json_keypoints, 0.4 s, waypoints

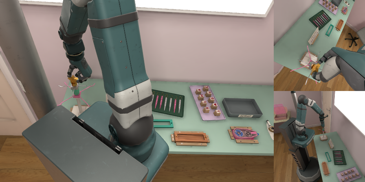R 182 392 286, -25 55 -80, 33 -72 -61, 17, tips 14 24 124, 16 68 125, 6 45 62. Base. Camera -183 -164 872, 58 37 -72, 59 -81 6
{"arm": {"points": [211.3, 325.3, 381.4, 175.3, 405.2, 297.4, 187.8, 378.1, 274.6], "thumb": [14.0, 24.3, 124.4], "index": [15.9, 68.3, 125.4], "middle": [6.4, 45.3, 62.2]}, "base": [0.0, 0.0, 0.000]}

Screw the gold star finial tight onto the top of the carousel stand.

{"arm": {"points": [170.6, 319.6, 379.2, 177.9, 400.4, 290.2, 176.4, 383.4, 277.2], "thumb": [16.4, 38.6, 121.4], "index": [17.0, 56.4, 122.2], "middle": [6.5, 44.4, 63.1]}, "base": [0.1, 0.0, 0.000]}
